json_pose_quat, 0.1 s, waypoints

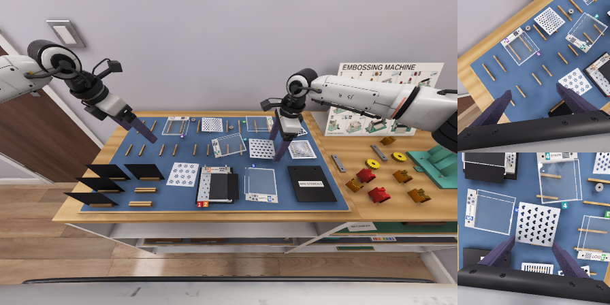R 549 -181 905, 1 5 -100, 100 -3 1, 99. L 545 313 989, 22 -13 -97, -50 -87 0, 120. Base. Head 0 50. Camera 147 0 1355, 64 0 -77, 0 -100 0
{"right": {"position": [0.549, -0.181, 0.905], "rotation": [0.014, -0.716, -0.697, -0.021], "gripper": 0.099}, "left": {"position": [0.545, 0.313, 0.989], "rotation": [0.036, 0.958, -0.256, 0.127], "gripper": 0.120}, "base": [0.000, 0.000, 0.000], "head": [-0.001, 0.874]}

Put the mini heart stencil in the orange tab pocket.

{"right": {"position": [0.529, -0.156, 0.908], "rotation": [0.027, -0.712, -0.701, -0.032], "gripper": 0.096}, "left": {"position": [0.546, 0.313, 0.989]}, "head": [0.002, 0.873]}
